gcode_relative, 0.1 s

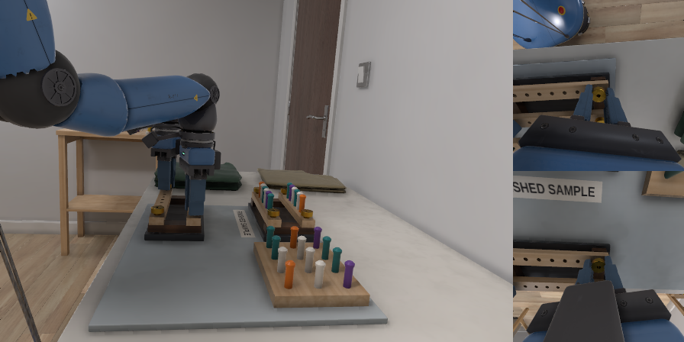R 436 60 854, 0 0 -100, -5 -100 0, 24. L 424 272 854, 0 0 -100, 51 86 0, 24. Base. Camera 232 -641 1067, 43 89 -18, 90 -42 7

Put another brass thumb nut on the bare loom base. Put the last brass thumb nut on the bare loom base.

T1 G91 G1 X0.0 Y0.0 Z0.0 A0.0 B0.0 C-12.7 S0.0
T2 G91 G1 X0.0 Y0.0 Z0.0 A0.0 B0.0 C-13.0 S0.0
